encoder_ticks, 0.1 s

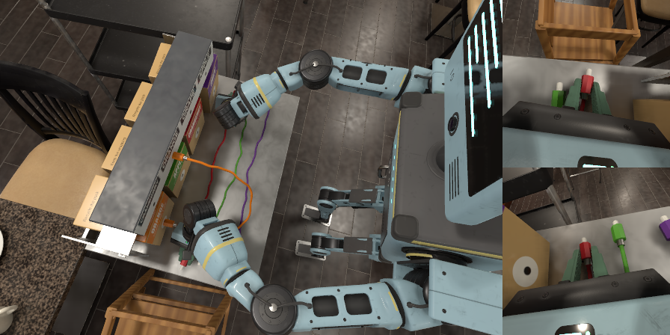R joints 106 12 -114 51 -122 97 133, 632 -304 817, 6 -79 -61, -100 -7 -1, 20. L joints 107 25 -104 67 -121 93 128, 622 320 816, 10 61 -79, 99 -16 0, 20. Torso joints 413. Base. Camera 498 291 1717, 0 -34 -94, -97 -24 9
3257,2182,748,2631,665,3157,3559,20,3261,2334,860,2805,666,3102,3510,20,413,0,0,2048

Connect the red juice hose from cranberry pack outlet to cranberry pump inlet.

3266,2191,749,2653,667,3167,3565,1,3266,2338,862,2814,669,3108,3509,0,413,0,0,2048
